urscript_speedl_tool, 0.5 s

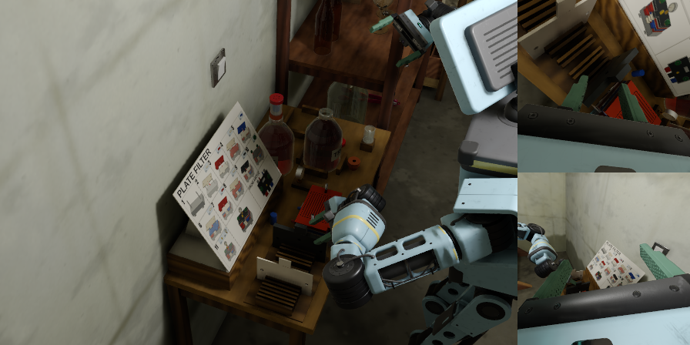R 349 966 1454, -81 7 -59, -56 -43 71, 110. L 164 1399 1161, -60 79 15, -19 -32 93, 50. Base. Camera 1544, 0 71 71, 100 0 0

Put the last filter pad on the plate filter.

speedl(in_tool([0.000, 0.000, 0.000, 0.00, 0.00, 0.00]), a=5) # right
rq_move(0) # right
speedl(in_tool([0.070, -0.043, 0.013, 0.24, -0.41, -0.55]), a=5) # left
rq_move(139) # left
set_base([0.000, 0.000, 0.000])
